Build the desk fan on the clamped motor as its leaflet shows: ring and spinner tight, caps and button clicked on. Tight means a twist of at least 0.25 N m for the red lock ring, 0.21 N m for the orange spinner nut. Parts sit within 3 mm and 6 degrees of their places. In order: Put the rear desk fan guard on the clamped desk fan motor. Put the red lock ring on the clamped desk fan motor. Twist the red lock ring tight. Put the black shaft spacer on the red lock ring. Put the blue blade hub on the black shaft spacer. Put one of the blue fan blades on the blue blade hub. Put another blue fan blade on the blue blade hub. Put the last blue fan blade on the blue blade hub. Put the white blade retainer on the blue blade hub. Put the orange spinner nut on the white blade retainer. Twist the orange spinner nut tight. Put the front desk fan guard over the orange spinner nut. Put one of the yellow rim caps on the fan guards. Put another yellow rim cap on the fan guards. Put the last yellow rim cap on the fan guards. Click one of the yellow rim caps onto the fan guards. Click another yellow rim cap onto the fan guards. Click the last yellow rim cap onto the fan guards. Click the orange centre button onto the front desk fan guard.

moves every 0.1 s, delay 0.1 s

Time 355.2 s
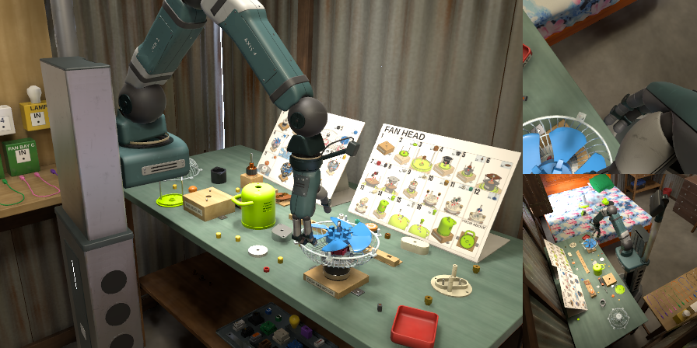C519 R524607469538580547450560437064t515507624i521586625m504586625e464488505

B441502463
B437502460
B434502459
B433502458
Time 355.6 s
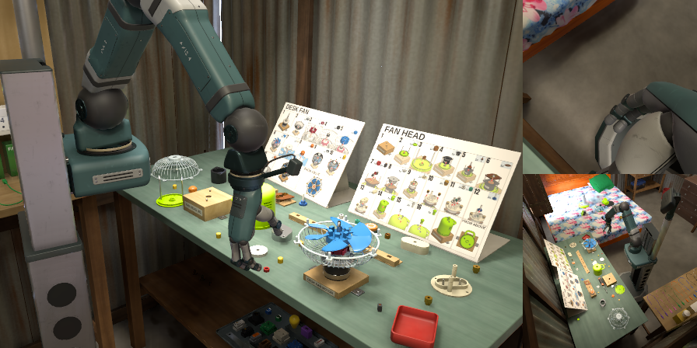C519 R493607442543580542443560444064t515507624i521586625m504586625e437488484

R499500500 B435503458
B438502460
B442502464
B448502467
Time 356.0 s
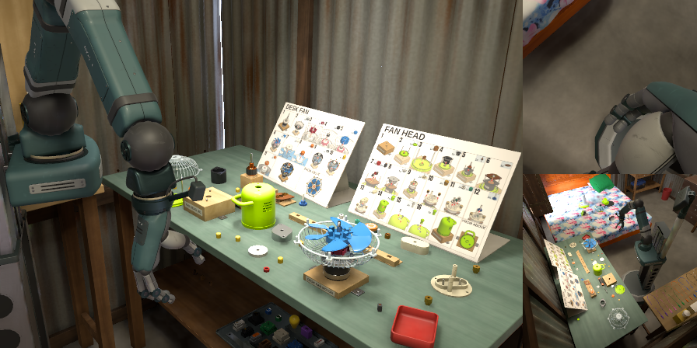C519 R458607418548580537437560451064t515507624i521586625m504586625e408488467

B457501472
B466501480
B476501485
R502500501 B486500492
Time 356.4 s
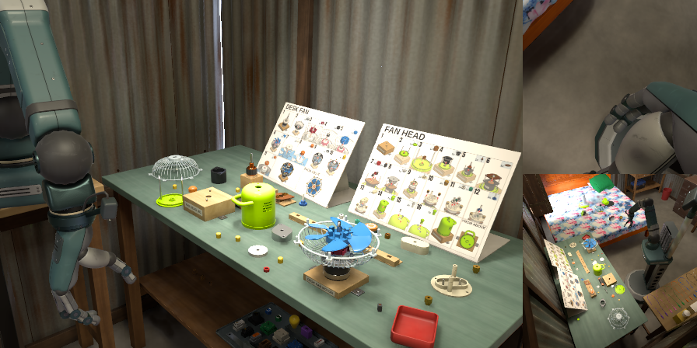C519 R436607406550580533434560456064t515507624i521586625m504586625e390488459

R502500501
hold
hold
hold
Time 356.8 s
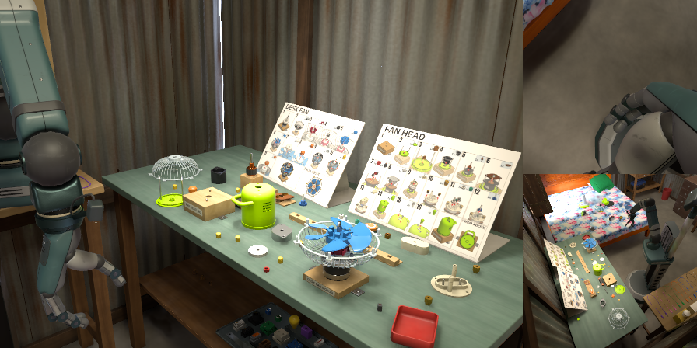C519 R436607406550580533433560456064t515507624i521586625m504586625e389488459

hold
hold
hold
R502500504499497500500
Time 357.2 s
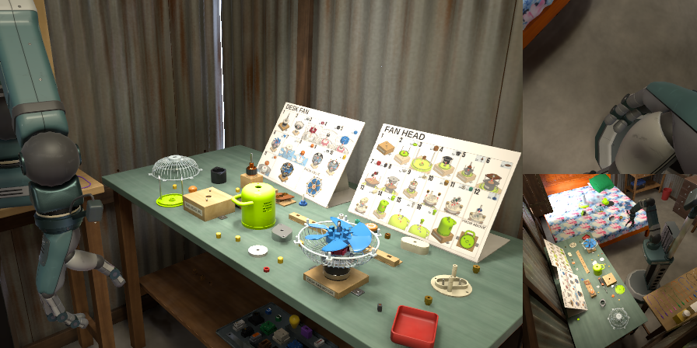C519 R435607406550580533433560456064t515507624i521586625m504586625e389488458

R506499511499493499500
R513499524497485498500
R520499537495477497500
R523499548493471496500
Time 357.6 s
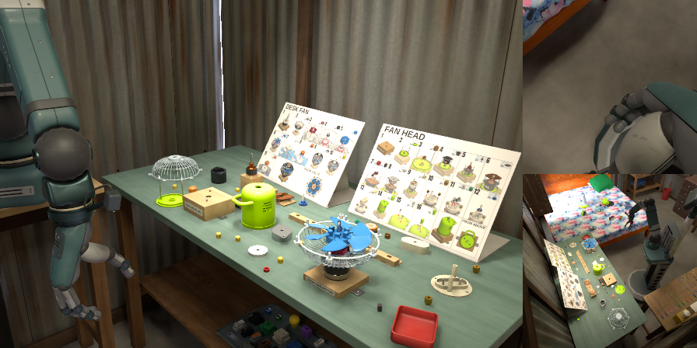C519 R441607416545580540447560440064t515507624i521586625m504586625e391485464

R525500553493468496500
R525502555492466496500
R526504557492465496500
R526505558492465496500
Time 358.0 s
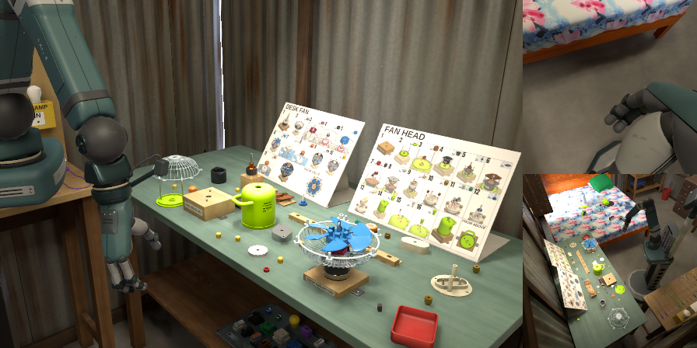C519 R451607440527583549488553416064t515507624i521586625m504586625e393481475

R527506558492465495500
R528507558491464495500
R529509559491464495500
R531510559491464495500
